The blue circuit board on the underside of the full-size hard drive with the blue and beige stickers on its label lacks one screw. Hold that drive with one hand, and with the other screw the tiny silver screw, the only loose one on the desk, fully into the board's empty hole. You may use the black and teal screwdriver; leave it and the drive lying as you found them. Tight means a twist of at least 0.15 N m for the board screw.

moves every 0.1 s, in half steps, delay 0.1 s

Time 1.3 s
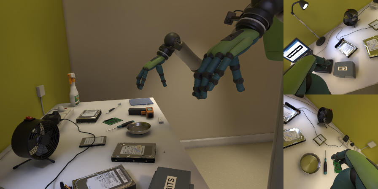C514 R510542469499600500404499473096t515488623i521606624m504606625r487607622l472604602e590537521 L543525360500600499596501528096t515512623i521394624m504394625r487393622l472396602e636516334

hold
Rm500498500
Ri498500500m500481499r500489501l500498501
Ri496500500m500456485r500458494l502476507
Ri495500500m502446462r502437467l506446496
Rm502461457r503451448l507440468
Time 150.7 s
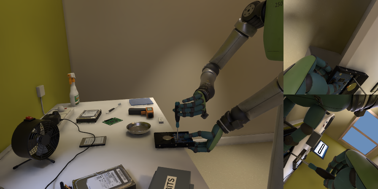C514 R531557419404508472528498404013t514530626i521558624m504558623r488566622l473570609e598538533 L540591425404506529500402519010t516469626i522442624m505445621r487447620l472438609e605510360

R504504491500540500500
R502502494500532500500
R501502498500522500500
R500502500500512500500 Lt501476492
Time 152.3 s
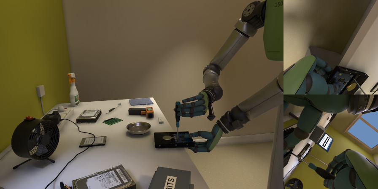C514 R531557419403508478521498402013t514530626i521558624m504558624r488566622l473570609e598540530 L540591425404506529500402519010t516469626i522442624m505445621r487447620l472438609e605510360

R493500506501454498500
R493506506503460497500e561540480
R494506508501460498500e533526477
R492502508498456499500e496504483 Lr501501500
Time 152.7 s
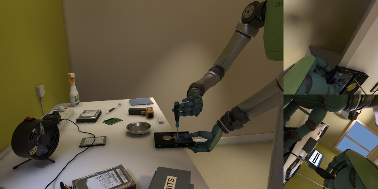C514 R530557419415509448552499415013t514530626i521558624m504558623r488566622l473570609e606543533 L540591425404505529500402519010t516469626i522442624m505445621r487447620l472438609e605510360

R492500508500454500500e470490483
R491500505500452500500
R491500505500452500500 Lr500501500
R492500503500452500500 Li500506498r499502499
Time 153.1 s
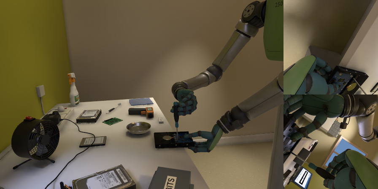C514 R529557420438508422578498438013t514530626i521558624m504558624r488566622l473570609e601542529 L540592425404506529500402519010t516469626i522442624m505445621r488447620l472438609e605510360

R493500501500452500500
R489502500501452498500 Lr499502499
R489502500501452498500 Li499505498r500502499
R490500498502454501500 Lr501502499
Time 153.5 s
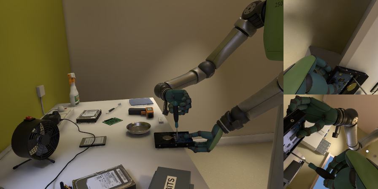C514 R529558420470508405595498470013t514530626i521558624m504558624r488566622l473570609e587535520 L540592425404506529500402519010t516469626i523442624m505446621r487448620l472438609e605510360

R493500497502460501500 Lr502502499
R494500498503472499500
R496502498503482499500 Lm500508496r502501499
hold
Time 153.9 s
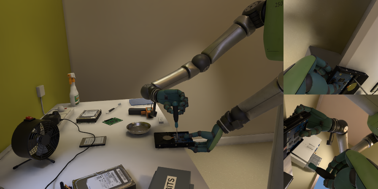C514 R528558419496508400600498496013t514530626i521558624m504558624r488566622l473570609e574524504 L540592425404506529500402519010t516469626i522442624m505445621r488448620l472438609e605510360

R501502498 Lr500501499
Lr498502500
hold
hold
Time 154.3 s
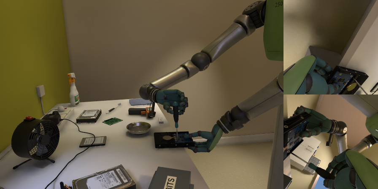C514 R528558419498509400600498498013t514530626i521558624m504558624r488566622l473570609e573522501 L540592425404506529500402519010t516469626i522442624m505446621r488448620l472438609e605510360

Lr499502500
Lr500502500
Lr501501499
R500504500 Lr502501498
R500506500500506500500 Lr502500498
R503504499500512500500
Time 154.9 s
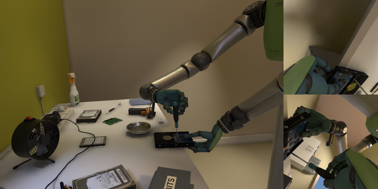C514 R528558419498509400600498498013t514530626i521558624m504558624r488566622l473570609e573522501 L540592425404506529500402519010t516469626i522442624m505446621r488448620l472438609e605510360

R506506502500522500500 Lr501501499
R508506501500534500500 Lr500502500
R510506502500542500500 Lr499502501
R510504502500544500500 Lr499503501
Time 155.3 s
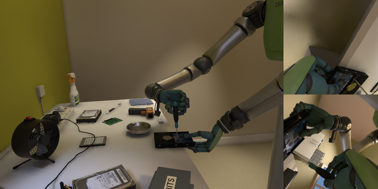C514 R529558419481508402598498481013t514531626i521558624m503558624r488566622l473570609e580529512 L540591425404505529500402519010t516469626i522442624m505446621r489447619l472438609e605510360

R508504501500544500500 Lr499503501
R509504499500546500500 Lr499502500
R510504498500546500500 Lr499502498
R508504497500544500500 Lr499499499
